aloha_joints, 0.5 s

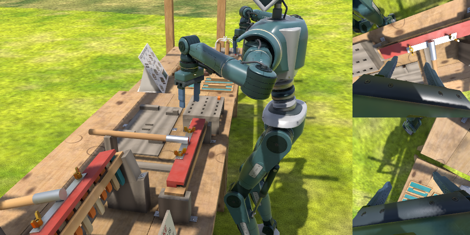R joints 108 99 -90 134 -79 105 -103, 266 -381 266, -1 0 -100, 64 77 -1, 110. L joints 93 110 -78 136 -80 101 -169, 236 414 255, 1 0 -100, 27 96 1, 70. Torso joints 446. Base. Camera -235 1397 703, 43 -80 -43, -89 -46 -3
[1.631, 1.921, -1.362, 2.368, -1.401, 1.761, -2.954, 0.63, 1.888, 1.720, -1.568, 2.340, -1.378, 1.837, -1.803, 1.00, 0.446, 0.000, 0.000, 0.000]

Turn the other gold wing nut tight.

[1.644, 1.905, -1.316, 2.354, -1.361, 1.810, -2.941, 0.63, 1.889, 1.720, -1.567, 2.340, -1.378, 1.837, -1.803, 1.00, 0.446, 0.000, 0.000, 0.000]
